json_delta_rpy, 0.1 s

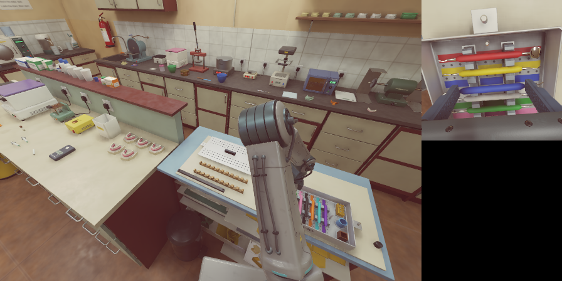R 479 -92 56, 0 0 -100, 95 -30 0, 103. Base. Camera 7 166 725, 75 14 -64, 18 -98 0

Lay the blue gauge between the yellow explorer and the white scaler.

{"arm": {"position": {"x": -0.1, "y": 0.0, "z": -2.1}, "grip": 0.86}}
